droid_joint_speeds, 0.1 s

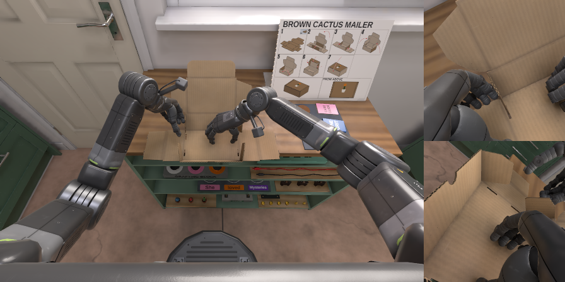R joints 52 25 -63 78 82 -65 -52, 471 -40 807, 0 0 -100, 1 100 0, 56, tips 16 12 124, 21 83 125, 4 83 125, -12 85 122, -27 84 111. L joints 34 15 -24 96 30 -96 37, 489 112 869, -29 -28 -91, -95 -1 31, 61, tips 15 -9 125, 21 -85 125, 4 -84 125, -13 -85 122, -28 -87 109. Torso joints 321. Base. Head 0 55. Camera 71 1 1401, 56 0 -83, 0 -100 0

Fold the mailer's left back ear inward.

[0.00, 0.00, 0.00, 0.00, 0.00, 0.00, 0.00, 0.40, 0.000, 0.000, 0.000, 0.000, 0.000, 0.000, 0.000, 0.000, 0.000, 0.000, 0.000, 0.000, 0.000, 0.000, 0.000, 0.12, -0.17, -0.58, -0.12, -0.69, 0.24, 0.03, 0.38, 0.000, 0.000, 0.000, 0.000, 0.000, 0.000, 0.000, 0.000, 0.000, 0.000, 0.000, 0.000, 0.000, 0.000, 0.000, 0.000, 0.000, 0.000, 0.00, 0.00, 0.00]
